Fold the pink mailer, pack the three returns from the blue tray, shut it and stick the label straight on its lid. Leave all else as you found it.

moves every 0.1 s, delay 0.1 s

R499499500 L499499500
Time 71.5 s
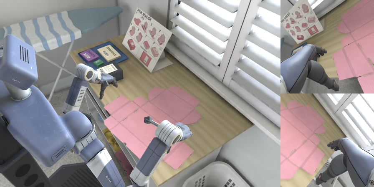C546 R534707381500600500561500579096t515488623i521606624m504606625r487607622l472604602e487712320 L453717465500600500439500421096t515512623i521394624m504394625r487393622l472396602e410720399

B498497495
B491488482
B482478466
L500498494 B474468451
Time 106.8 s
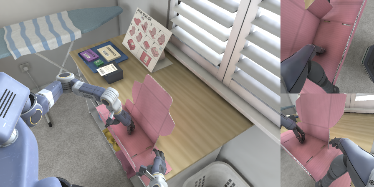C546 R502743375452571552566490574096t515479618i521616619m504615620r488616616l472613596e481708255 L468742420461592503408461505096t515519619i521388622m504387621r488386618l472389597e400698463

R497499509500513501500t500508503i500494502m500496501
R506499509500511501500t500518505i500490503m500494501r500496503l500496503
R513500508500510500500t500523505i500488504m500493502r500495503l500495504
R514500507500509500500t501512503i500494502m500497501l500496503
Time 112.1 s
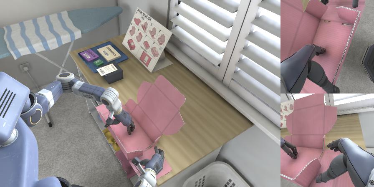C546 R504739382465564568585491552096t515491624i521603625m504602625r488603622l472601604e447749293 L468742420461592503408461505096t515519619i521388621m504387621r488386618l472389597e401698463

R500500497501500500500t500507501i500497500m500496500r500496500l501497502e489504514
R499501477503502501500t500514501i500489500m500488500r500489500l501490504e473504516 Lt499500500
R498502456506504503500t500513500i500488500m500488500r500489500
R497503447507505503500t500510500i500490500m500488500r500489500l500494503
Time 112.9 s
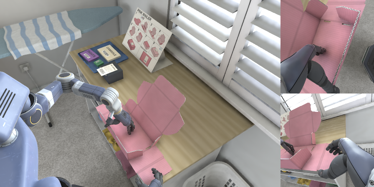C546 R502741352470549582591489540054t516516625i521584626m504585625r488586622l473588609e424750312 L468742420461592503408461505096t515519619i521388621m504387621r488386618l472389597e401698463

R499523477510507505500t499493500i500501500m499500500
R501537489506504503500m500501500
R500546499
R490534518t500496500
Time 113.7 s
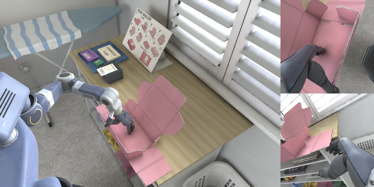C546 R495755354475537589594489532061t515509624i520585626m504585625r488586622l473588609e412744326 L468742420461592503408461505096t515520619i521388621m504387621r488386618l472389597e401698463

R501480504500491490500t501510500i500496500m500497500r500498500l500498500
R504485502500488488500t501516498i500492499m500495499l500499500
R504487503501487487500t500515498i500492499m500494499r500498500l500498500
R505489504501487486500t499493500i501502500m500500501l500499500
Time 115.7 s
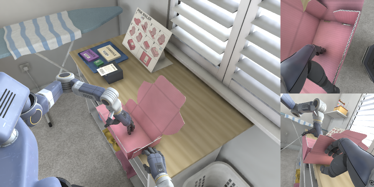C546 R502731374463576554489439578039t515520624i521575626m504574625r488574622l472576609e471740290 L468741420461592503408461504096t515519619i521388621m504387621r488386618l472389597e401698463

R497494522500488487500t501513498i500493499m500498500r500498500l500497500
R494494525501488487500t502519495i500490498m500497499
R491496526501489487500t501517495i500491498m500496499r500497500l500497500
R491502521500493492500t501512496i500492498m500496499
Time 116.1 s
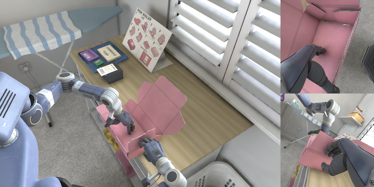C546 R500729384470583548462444573015t516536621i521566624m504567624r488571622l472573609e481734295 L468742420461592503408461505096t515519619i521388621m504387621r488386618l472389597e401698463

R492506515t499486504i500505501m499504502
R496507507i500509503m499507504
R499507502i500512504m499508504r499502500 L499507500
Ri501513504m500508504 L499495500t500498500
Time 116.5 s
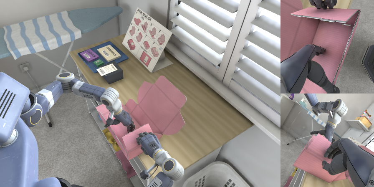C546 R498729388472584547456445571020t516528624i521561623m504565624r488569622l472571609e482734296 L468741419460592503408460504096t515519619i521388621m504387621r488386618l472389597e401698463

Ri501513503m500508503 L499480501499500504500m501482495
Ri501509501 L498463501500497501500t500501500m501499500
R498499498i500499500m500501500 L497452499501494497500t500502500m500513504e504475505
Ri500495499m500497499 L504454499501494495500m500515504e507476503
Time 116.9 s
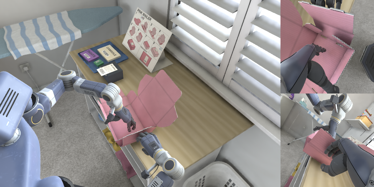C546 R498731390472584546456446572034t515525624i522575626m504573627r487569621l472571609e482734296 L468730420459591501409459502096t515518619i521387621m504373618r488386618l472389597e403691465

Rm500496498 L513461503501494495500m500510502e510478501
L519466507500494495500
L519469509500494495500
L511481505501496497500
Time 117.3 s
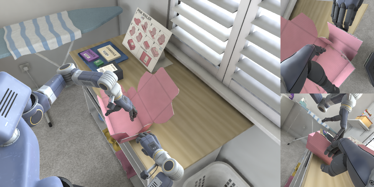C546 R498731389472584547457446572029t515525624i521570625m504569625r487569621l472571609e482734296 L474713422467594499406467492096t515519619i521387621m504385621r488386618l472389597e408682464

hold
L499500500500500499500
hold
L502498501
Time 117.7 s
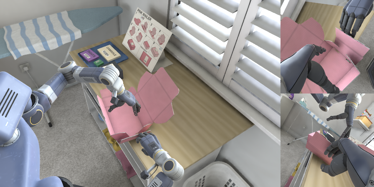C546 R498731389472584547457446572029t515525624i521569625m504569625r487569621l472571609e481734296 L476710423469595498405469490096t515519619i521387621m504386621r488386618l472389597e408682464

L514486507501498498500
L527474514501496496500
Re501499501 L533469517501495495500e517479493
L534468518501494495500e516477492
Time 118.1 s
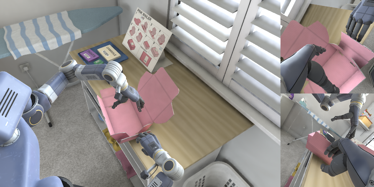C546 R498731389472584547457446572029t515525624i521569625m504569625r487569621l472571609e481734296 L485702427473596498405473486096t515519619i521387621m504386621r488386618l472389597e413675462

L535469518501494495500e519478489
L536471519501495495500
L537475520501495494500
L539481521501494494500
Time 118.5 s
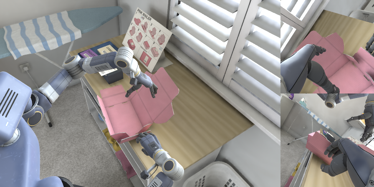C546 R498731389472584547457446572029t515525624i521569625m504569625r487569621l472571609e482735296 L502689435480598497405480478096t515519619i521387621m504386621r488386618l472389597e422667456

L541489523502494494500
L541498524502494494500e521492482
L535511521501495495500
L524522514501496496500
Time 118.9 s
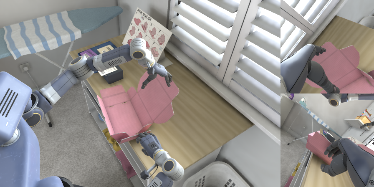C546 R498731389472584547457446572029t515525624i521569625m504569625r487569621l472571609e481734296 L521685445488599497406488469096t515519619i521387621m504386621r488386618l472389597e431663448

L504520502501498497500
L484509490
L470494482
L464483478e480496515
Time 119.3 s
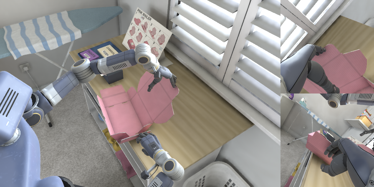C546 R498731389472584547457446572029t515525624i521569625m504569625r487569621l472571609e481734296 L520692444491600497406491467096t515519619i521387621m504386621r488386618l472389597e427668453

L463479476e481491512
L462481475
L461484475
R499501500 L460487475
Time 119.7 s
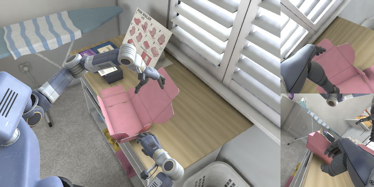C546 R498731389472584547457446572029t515525624i521569625m504569625r487569621l472571609e481735296 L504683434492600498406492466096t515519619i521387621m504386621r488386618l472389597e419665458

R497506502 L460490474e485497508
R496511505 L462494475e487495506
R496513506496500497500 L476497485
R497512505492500495500 L491499495
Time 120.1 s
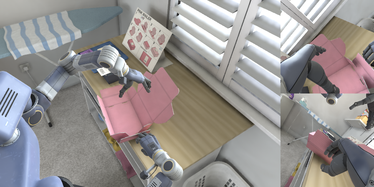C546 R497734390472584546456446572029t515525624i521569625m504569625r487569621l472571609e480735297 L488680424492600498406492466096t515519619i521387621m504386621r488386618l472389597e413664461

R497509504488500493500e513489501
R496508503485500491500e517485502
R496507503484500490500e518484505
R497506504484500489500
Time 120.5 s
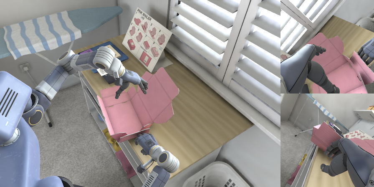C546 R496739392483594528451467581029t515525624i521569625m504569625r487569621l472571609e487730298 L487680424491600497406491467096t515519619i521387621m504386621r488386618l472389597e413664461

R497506504484500489500
R497506503485500490500
R497506503485500491500
R497506503486500491500r500499500l500499500
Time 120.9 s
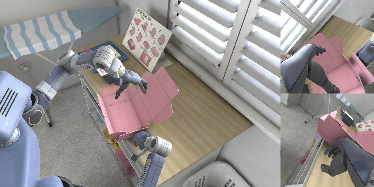C546 R496742392498600504448496585029t515525624i521569625m504569625r487569621l472571609e494722304 L487680424491600497406491467096t515519619i521387621m504386621r488386618l472389597e413664461

R497506502489500493500t500505499i499497499m500499500
R498505501492500495500t501512497i499493498m500497499r500497500l500497500
R498503500498499498500t502524492i499487497m500494498
R498501500503498501500t502525491i500487497m500493498r500495500l500496500
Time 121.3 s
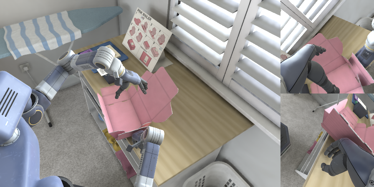C546 R496745393507599488449514585017t516533622i521564624m504567624r487567621l472569609e497718308 L487680424491600497406491467096t515519619i521387621m504386621r488386618l472389597e413663461

R499501499505498503500t503527487i500485495m500491497l500496500
R500501498505499503500t502518491i500488495m500492498r500495500l500495500
R501500497504499503500t498483508i500504503m500502503r500497500
R501499497505498503500t498484508i500503503m500502504r500495500l500495500
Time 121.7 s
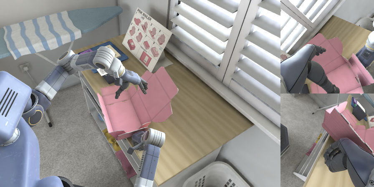C546 R495746393503600495446506584000t516552616i521558623m504557622r487562621l472564609e495721305 L487680424491600497406491467096t515519619i521387621m504386621r488386618l472389597e413664461

R502500497505498503500t499486506i500501502m500500503
R502499496505498503500t500499501i500498500m500499500r500496500l501496500
R503498495504498503500t502517494i499490496m500496497r500496500l501496500
R503498495504499503500t500503501i500494500m500495500r500495500l500495500
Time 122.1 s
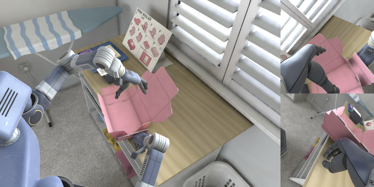C546 R496745392499600503444497583005t515539623i521559625m504559625r487557621l472559609e493724303 L487680424491600497406491467096t515519619i521387621m504386621r488386618l472389597e413664461

R501498497t500499502m500497501r500495500l500495500
Rt500498502i500497500m500497501
Rt500502500i500496499m500497500
Rt502518493i499489496m500495498
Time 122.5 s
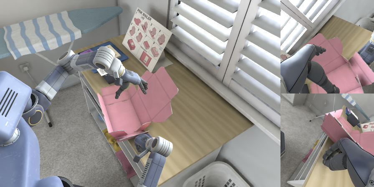C546 R497745391496600506443493582000t515542624i521553625m504554625r487552622l472553609e492724302 L487680424491600497406491467096t515519619i521387621m504386621r488386618l472389597e413664461

Rt505533482i498481491m501491495
Rt506536478i498479489m501491495
Rt505526486i498483492m501494497
Rt503515492i498488495m500496498
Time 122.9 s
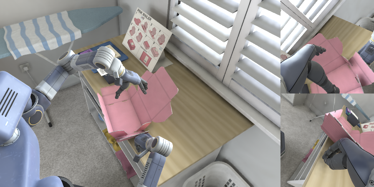C546 R497745391497600505443494582000t514549622i522552625m504552624r487551621l473553609e492724302 L487680424491600497406491467096t515519619i521387621m504386621r488386618l472389597e413664461

Rt502507496i500492497m499498499
Rt501498499i502496499m499501500
Rt500496500i500498500m499502501
R499499499i500499500
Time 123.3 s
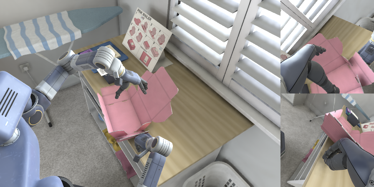C546 R497745391497600505443494582000t514546622i522553626m503552624r487551621l473553609e492724302 L487680424491600497406491467096t515519619i521387621m504386621r488386618l472389597e413664461

Rm500501501
Rt501500500
Rt503515494i499491497m501495498
Rt505530483i498483491m501491495
R499499497503501502500t504525487i498485493m501492496e498502494 L493504504500501500500
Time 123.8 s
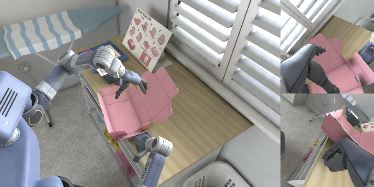C546 R497745391497600505443494582000t513547621i522551626m503553625r487551621l473553609e492724302 L487680424491600497406491467096t515519619i521387621m504386621r488386618l472389597e413664461

R500497492509503506500t503509495i501495497m500498498r500502500l500503500 L482512511499503502500
R500496489513504508500t502489502i502507501m500505500r500507500l500506500 L473518517499504503500
R500497490514505509500t500481504i500513503m500506501r500508500l500508500 L472520518499504504500
R500497492514506509500t500481503i501512502m500508501r500508500l500507500 L473522517499505504500
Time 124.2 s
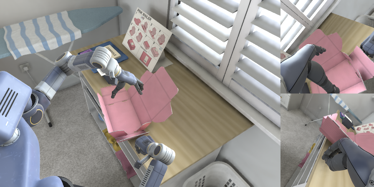C546 R497744388488597520448477582000t513546620i523554625m503556625r487556621l473557609e485731295 L479686430488599497405488471096t515519619i521387621m504386621r488386618l472389597e403671466

R500497493514506508500t500489502i499507501m501505501l500505500 L475523517499505504500
R498497494514505508500t501494501i499505500m501505500r500505500l500505500 L476525517499505504500e471519506
R496496496514505508500i499502500 L477526516499505504500
R494496498515505507500t501497500i499503499m500503499r500504500l500504500 L478528514499506505500
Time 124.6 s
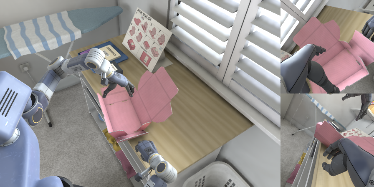C546 R496742386479588542460453579019t514530623i522564627m504563626r487563621l472565609e472740292 L468697438482598496404481479096t515519619i521387621m504386621r488386618l472389597e391681469

R492496501515505507500t501498500 L480529513499506505500
R492497504515505507500t500497500i499503499m500503500r500503500l500504500 L483530513499505504500
R491498506515505506500t500498501 L485531511499505504500
R491498508513505506500t501498501i500502500m500503500r500503500l500503500 L486532509499504505500
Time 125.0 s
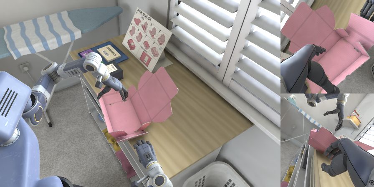C546 R493740388475573564472432567025t514527624i521567625m504566625r487567621l472569609e459746295 L459710444475597496404475487096t515519619i521387621m504386621r488386618l472389597e381691468

R491498510511503505500i500501500 L488533508500503506500e487513497
R492498513508502503500 L491533506500502506500
R493497515 L493534505500502506500
R494496514 L495532503500502505500
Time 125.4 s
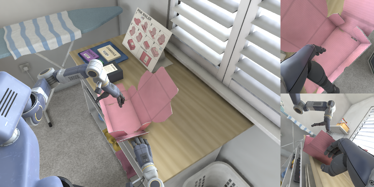C546 R489739394474561575480421558028t515525624i521569625m504569625r487569621l472571609e454748297 L454725447466594497406466492096t515519619i521387621m504386621r488386618l472389597e377697466

R494497511 L498526501500501503500
R495498510e506498499 L499522499
R496498509 L499519499
R497498507 L500516499500500500500
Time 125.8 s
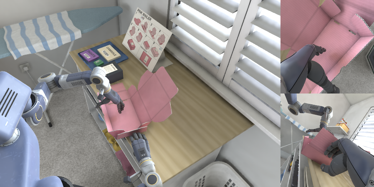C546 R487738400474561574479421558028t515525624i521569625m504568625r487569621l472571609e456748297 L453737448462593497408462493096t515519619i521387621m504386621r488386618l472389597e376703464

L500513499
L500511499
L499511499e497502499
L497511501500504501500
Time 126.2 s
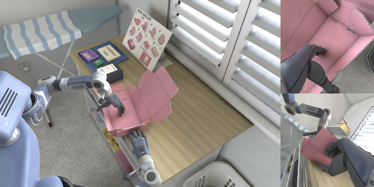C546 R487737401474561575479421558028t515525624i521569625m504568625r487569621l472571609e456747297 L454742448464593497407463493096t515519619i521387621m504388620r488386618l472389597e374705464

L496509505500512503500i501497498
L496508508499517505500i501496497m500497502
L497507509499518506500i501496496m499496502
L497507508500518507500m499495502
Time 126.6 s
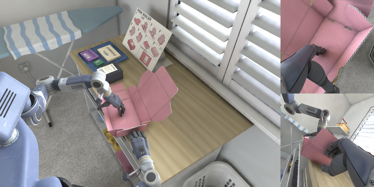C546 R487737401474561575479421558028t515525624i521569625m504568625r487569621l472571609e456747297 L454743451465594505407465510096t515519619i521387621m505389620r488386618l472389597e374704464

L497507508500518507500i500498496m499494502
L498507509500518508500t499500500i500501500m499493502
L499507509501519508500t499498500i500499499m500493500r500502501l500502502
L498508507502515508500t499492503i500501501m500497500r500503502l500503502
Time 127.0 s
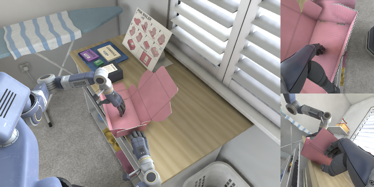C546 R487737401474561575479421558028t515525624i521569625m504568625r487569621l472571609e457747297 L455742455466593515414462534096t516520619i521385618m504389621r488386618l472389597e377701465

L497509504t499487504i500504502m500499500
Lt498483505i499507503m500501501
Lt499483504i499506503
Lt499492502i500501500m500500501
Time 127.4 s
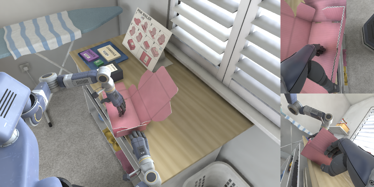C546 R487737401474561575479421558028t515525624i521569625m504568625r487569621l472571609e457747297 L455742456465592519418460542096t516510622i521389620m504389620r488389620l472392599e378701465

Lt499497500i500501500
Lt499497501i500502501m500500502
R500500501 Lt499497501i500502501
Lt499498501l500500501
Lt499501500i500501500r500501500l500501501
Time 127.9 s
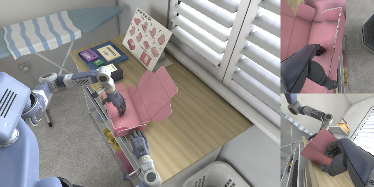C546 R487737401474561575479421558028t515525624i521569625m504568625r487569621l472571609e457747297 L455742456465592519418461542096t516505624i521389620m504389620r488389620l472392599e378701465

Lt499503499i500499500
Lt499505499i500498500m500499502
R499499502499500500500 Lt499506498i500497499
R496492508494501498500m501501501 L496508500501497505500
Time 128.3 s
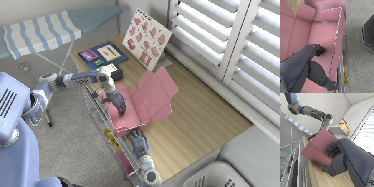C546 R487737401474562574480421558028t515525624i521569625m504568625r487569621l472571609e457747297 L455742456466592519418461542096t515511622i521389620m504389620r488390620l472393600e378701465

R492484514489503496500 L496508499501494505500t500503499e504496501
R491482518487503495500 L496508499r500501501
R492485520487501496500m500501500 L495508500501498506500
R492489521488501496500
